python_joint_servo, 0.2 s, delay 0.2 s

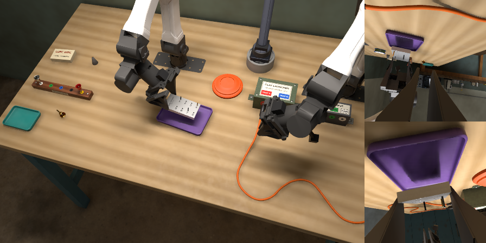R joints -8 -7 127 64 48 -95, 288 -250 67, 4 66 -75, -100 7 1, 60. L joints 22 5 110 38 41 -57, 361 68 118, 0 -81 -58, 100 -2 2, 16. Camera 891 95 976, -49 -25 -83, -31 94 -10
right.servo_j([-0.137, -0.119, 2.211, 1.118, 0.844, -1.662])
right.gripper.move(0.060)
left.servo_j([0.378, 0.087, 1.919, 0.668, 0.713, -1.003])
left.gripper.move(0.016)

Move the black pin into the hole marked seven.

right.servo_j([-0.137, -0.089, 2.267, 1.043, 0.827, -1.637])
right.gripper.move(0.055)
